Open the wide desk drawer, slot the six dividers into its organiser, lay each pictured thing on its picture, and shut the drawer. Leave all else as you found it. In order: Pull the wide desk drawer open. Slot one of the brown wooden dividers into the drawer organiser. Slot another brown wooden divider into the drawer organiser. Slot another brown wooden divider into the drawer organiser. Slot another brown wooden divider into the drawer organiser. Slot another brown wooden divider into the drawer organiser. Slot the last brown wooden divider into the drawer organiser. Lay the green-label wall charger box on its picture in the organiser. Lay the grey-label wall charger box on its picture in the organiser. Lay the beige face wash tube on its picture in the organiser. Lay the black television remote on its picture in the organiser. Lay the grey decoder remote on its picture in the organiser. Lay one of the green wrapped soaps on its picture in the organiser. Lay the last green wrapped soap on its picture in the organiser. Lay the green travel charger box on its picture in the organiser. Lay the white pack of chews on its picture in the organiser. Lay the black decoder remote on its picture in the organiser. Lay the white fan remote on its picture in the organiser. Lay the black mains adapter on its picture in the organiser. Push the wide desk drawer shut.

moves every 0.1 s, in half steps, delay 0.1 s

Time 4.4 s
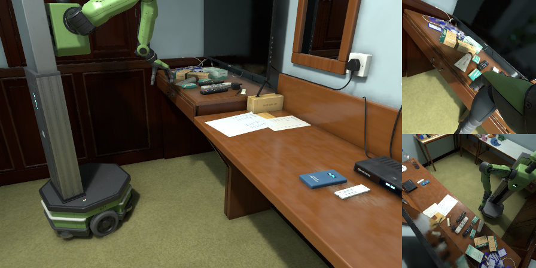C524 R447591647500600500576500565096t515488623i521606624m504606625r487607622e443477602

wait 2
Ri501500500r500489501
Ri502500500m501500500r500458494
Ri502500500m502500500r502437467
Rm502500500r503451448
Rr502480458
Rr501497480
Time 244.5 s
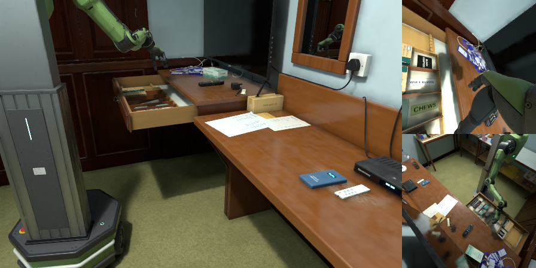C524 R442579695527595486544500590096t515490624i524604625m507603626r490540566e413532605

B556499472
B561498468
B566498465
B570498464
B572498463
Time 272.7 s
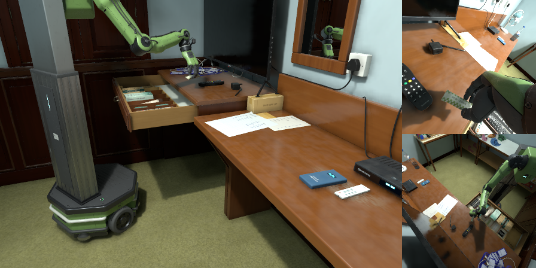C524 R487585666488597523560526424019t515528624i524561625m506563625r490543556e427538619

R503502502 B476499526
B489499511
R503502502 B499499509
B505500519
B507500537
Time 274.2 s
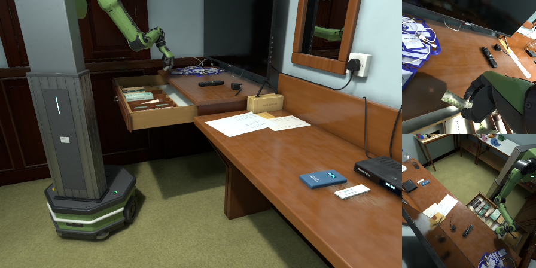C524 R443586737478597514590526465019t515528624i524561625m506563625r490543556e415538666

R501500498 B505500529
R501500498 B503500513
R502500497
hold
hold
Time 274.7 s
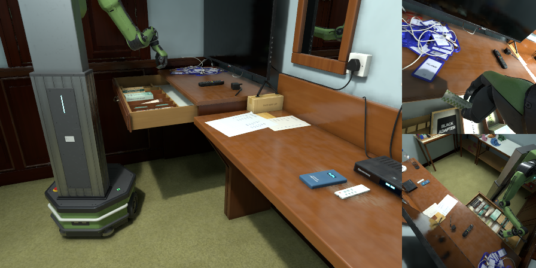C524 R432586749477597512593525473019t515528624i524561625m506563625r490543556e411538676

hold
hold
hold
hold
R501502478502510497500
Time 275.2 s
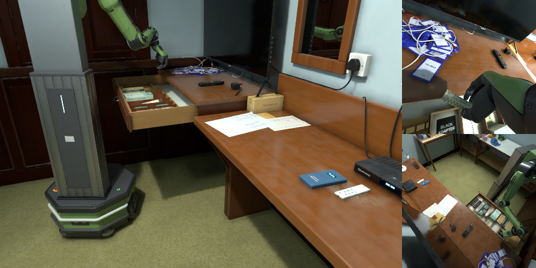C524 R433586748477597512593525473019t515528624i524561625m506563625r490543556e411538675

R501504454503522495500
R502508429503534490500t501513497r500500499
R503510416503542490500
R501518410502546489500
R500528412499546490500
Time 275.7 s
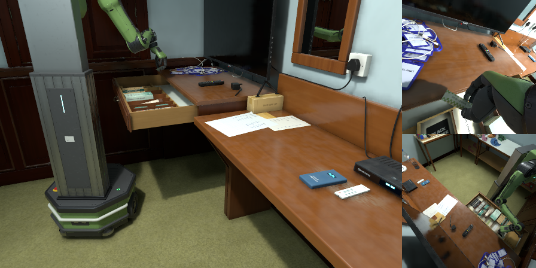C524 R434587736486597519586521454019t515528624i524561625m506563625r490543556e413541664

R501538415493546491500
R500548417488546493500
R496558419485544494500
R495564421482542494500
R493566422481540493500
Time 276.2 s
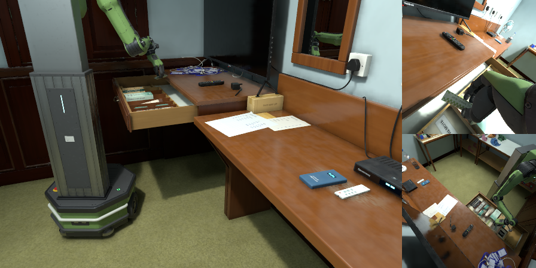C524 R434598713502599515562511422019t515528624i524561625m506563625r490543556e412544653

R493564429481536493500
R493558452485524498500
R498546476489512503500
R500526493494504503500
hold
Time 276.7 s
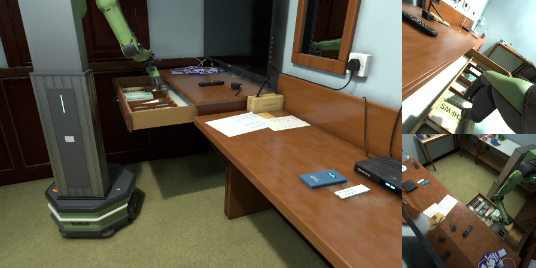C524 R433615698507600498539496408019t515528624i524561625m506563625r490543556e407546654

hold
hold
hold
R501512498
R502524497501500503500
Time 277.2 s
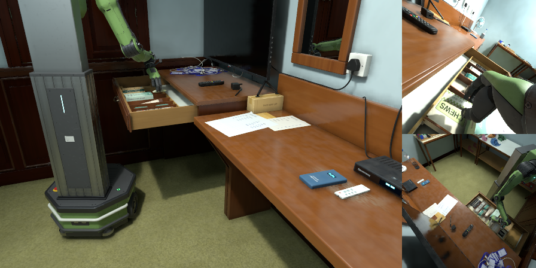C524 R433615698506600498539496408019t515528624i524561625m506563625r490543556e407546654

R501528498500500504500
R500526500
R499526502498500503500
R500526500498500503500
R500524500498500503500
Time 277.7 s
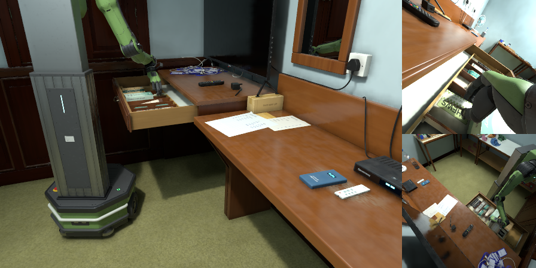C524 R434622697504600497539496408019t515528624i524561625m506563625r490543556e406546657

R500522500500500504500
R500520500
R502518501498500503500
R502518501
R502516501499500502500
